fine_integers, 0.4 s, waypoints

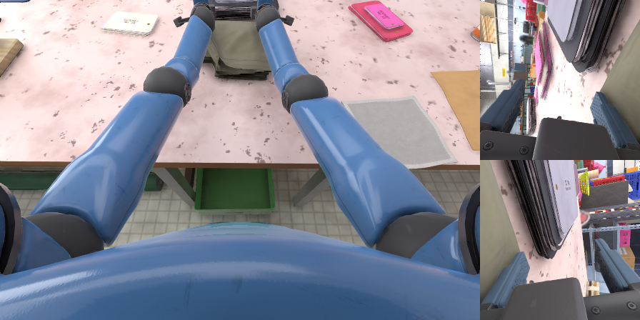R 950 -81 104, 96 3 -27, 27 0 96, 90. L 956 146 103, 95 14 -27, -27 -4 -96, 90. Base. Head 0 64. Camera 92 0 527, 43 0 -90, 0 -100 0
94992,-8146,10353,14025,14300,10882,8966,95561,14594,10347,-14882,12854,-9746,8970,0,0,0,0,11207

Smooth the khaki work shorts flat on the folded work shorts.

95010,-8119,9584,13970,14397,10918,8978,95583,14730,9679,-14816,12995,-9818,8981,-63,-2,-1,0,11204
